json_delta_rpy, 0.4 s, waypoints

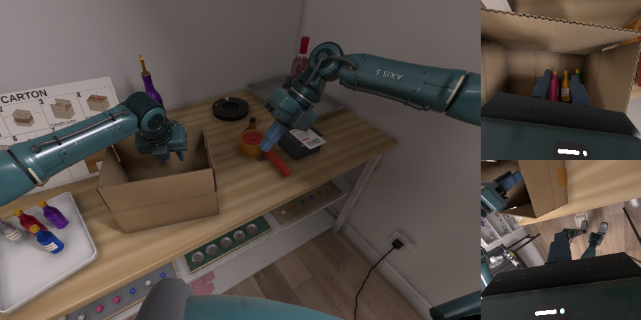R 492 -185 986, -6 57 -82, 8 -82 -57, 0. L 613 37 893, 36 -9 -93, -16 -99 3, 38. Base. Head -15 44. Camera 109 -21 1336, 70 -19 -69, -26 -97 0

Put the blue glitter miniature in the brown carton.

{"right": {"position": {"x": 0.1, "y": 0.0, "z": -0.2}}, "left": {"position": {"x": -1.8, "y": 56.6, "z": 98.3}, "rotation": {"roll": -0.6, "pitch": -15.5, "yaw": -1.5}}, "base": {"forward": 0.1, "left": 0.1, "turn_left": 0.0}}
